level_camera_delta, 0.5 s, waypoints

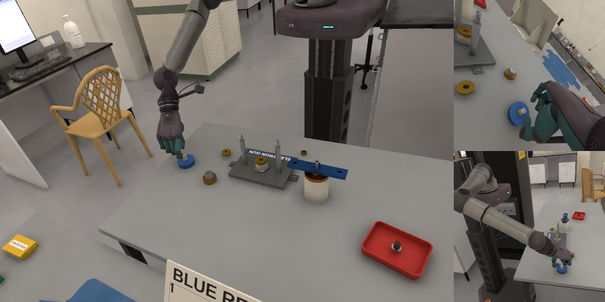R -225 536 734, 0 100 -7, 3 -7 -100, 20, tips 16 23 106, 17 72 108, 7 44 74, -10 40 66, -21 39 60. Base. Camera 578, -9 60 80, 99 15 0

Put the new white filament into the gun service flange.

R502500499499500499501t500500500i500501500m500500500r500500500l500500500 B500500500
